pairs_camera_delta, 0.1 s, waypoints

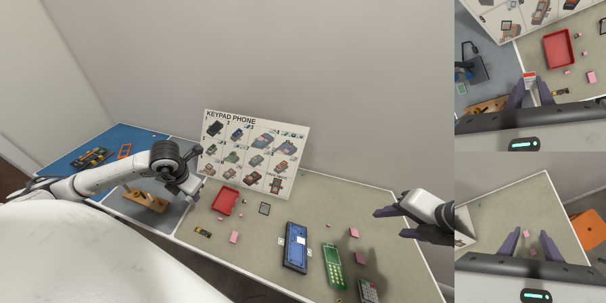R 456 198 420, 23 43 87, 64 61 -47, 54. L -128 160 554, 4 57 82, 85 41 -33, 33. Base. Head 29 43. Camera 572, 0 -73 -68

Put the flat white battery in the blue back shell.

R: position x=+0 y=+1 z=+1 rotation rx=+0.0 ry=-0.3 rz=+0.0 | L: position x=+84 y=+21 z=-28 rotation rx=-3.9 ry=+1.9 rz=-5.2 grip=-4 | base forward=+0 left=+0 turn_left=+0.0
